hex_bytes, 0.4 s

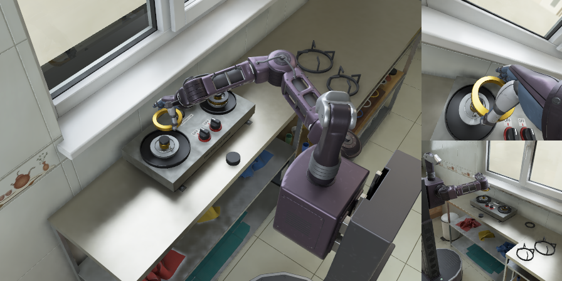R -145 1026 1024, -26 95 -17, -51 2 86, 81, tips 2 -6 102, 20 108 94, 3 97 104, -11 96 100, -26 93 82. Base. Camera 1232, 0 74 67, 100 0 0

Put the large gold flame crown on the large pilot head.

7BF7FFB8C81E7F97C801E800800800800800800800800800800800800800800800800800800
